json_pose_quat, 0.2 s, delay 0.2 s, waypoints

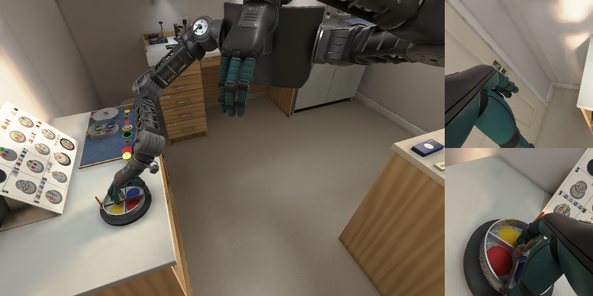R 587 -291 899, 4 0 -100, 70 -72 3, 86, tips 15 -3 125, 23 97 126, 6 100 125, -10 41 64. L 519 81 1338, 0 0 -100, -100 0 0, 96, tips 15 12 123, 21 -106 124, 4 -106 125, -13 -107 122. Base. Camera 872 220 1537, -66 -34 -67, -42 91 -4
{"right": {"position": [0.587, -0.291, 0.899], "rotation": [0.010, 0.926, 0.377, 0.020], "gripper": 0.086, "thumb": [0.015, -0.003, 0.125], "index": [0.023, 0.097, 0.126], "middle": [0.006, 0.100, 0.125], "ring": [-0.010, 0.041, 0.064]}, "left": {"position": [0.519, 0.081, 1.338], "rotation": [0.000, 0.707, -0.707, 0.000], "gripper": 0.096, "thumb": [0.015, 0.012, 0.123], "index": [0.021, -0.106, 0.124], "middle": [0.004, -0.106, 0.125], "ring": [-0.013, -0.107, 0.122]}, "base": [0.000, 0.000, 0.000]}

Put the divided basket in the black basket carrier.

{"right": {"position": [0.587, -0.291, 0.929], "rotation": [0.010, 0.928, 0.371, 0.021], "middle": [0.007, 0.099, 0.125], "ring": [-0.010, 0.040, 0.066]}, "left": {"position": [0.520, 0.081, 1.338]}}
